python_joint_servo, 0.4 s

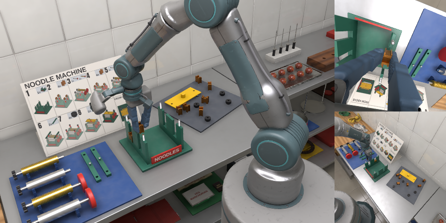R joints -14 25 111 -1 44 27, 517 120 157, 0 -1 -100, 21 98 -1, 17. Torso joints 233. Base. Camera -326 705 928, 62 -54 -57, -68 -73 -5
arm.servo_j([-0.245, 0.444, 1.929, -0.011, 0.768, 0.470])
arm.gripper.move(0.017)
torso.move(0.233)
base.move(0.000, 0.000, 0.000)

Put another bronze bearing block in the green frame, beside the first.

arm.servo_j([-0.258, 0.467, 1.932, -0.005, 0.740, 0.479])
arm.gripper.move(0.000)
